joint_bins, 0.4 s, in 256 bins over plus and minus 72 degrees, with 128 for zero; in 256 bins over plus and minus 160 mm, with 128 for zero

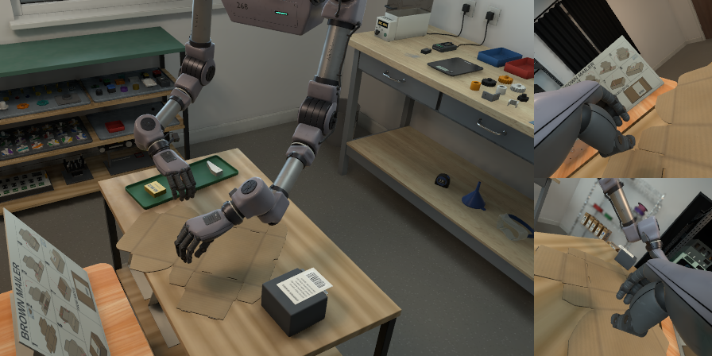R joints -9 7 78 -109 64 81, 353 -91 869, 12 32 -94, 32 88 34, 24, tips 15 27 124, 22 66 125, 5 67 125, -13 67 122, -32 68 109. L joints 14 -1 52 -115 35 94, 559 70 869, 26 -22 -94, -72 61 -34, 24, tips 15 -28 125, 22 -66 125, 5 -66 125, -13 -67 122, -32 -68 109. Torso joints 624. Base. Camera 1362 664 1742, -75 -37 -54, -46 88 4

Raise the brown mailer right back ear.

128 128 128 128 128 128 64 128 128 128 128 128 128 128 128 128 128 128 128 128 128 128 128 128 128 128 128 128 63 128 128 128 128 128 128 128 128 128 128 128 128 128 128 128 128 140 202 105
